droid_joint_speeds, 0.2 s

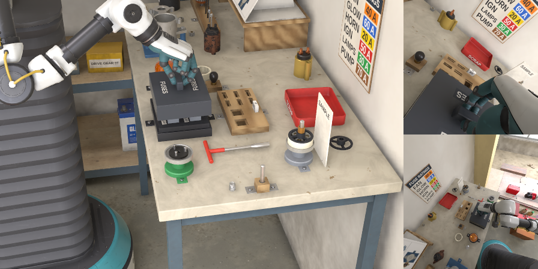R joints -4 29 128 16 -83 23, 408 -324 123, 3 -2 -100, 99 -12 4, 9, tips 14 35 124, 25 58 125, 6 59 125, -10 43 56, -22 41 51. Torso joints 425. Base. Camera 144 -1679 895, 19 80 -56, 97 -24 -1

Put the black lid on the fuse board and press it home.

[-0.07, -0.07, -0.11, -0.07, 0.16, -0.06, 1.00, 0.000, 0.000, 0.000, 0.000, 0.000, 0.000, 0.000, 0.000, 0.000, 0.000, 0.000, 0.000, 0.000, 0.000, 0.000, 0.000, 0.000, 0.000, 0.00]
